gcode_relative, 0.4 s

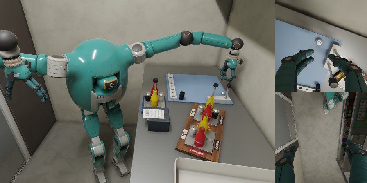R 271 -386 286, 0 0 -100, 50 87 0, 126, tips 0 -75 146, 12 74 147, -12 74 147. L 373 744 134, 0 -1 -100, 95 -30 0, 38, tips 0 28 146, 12 -27 147, -12 -27 147. Base. Camera 1045 -288 707, -75 41 -53, 48 88 0

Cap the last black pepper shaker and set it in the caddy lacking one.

T2 G91 G1 X-2.5 Y13.2 Z-61.7 A0.1 B-0.2 C-0.1 S38.5
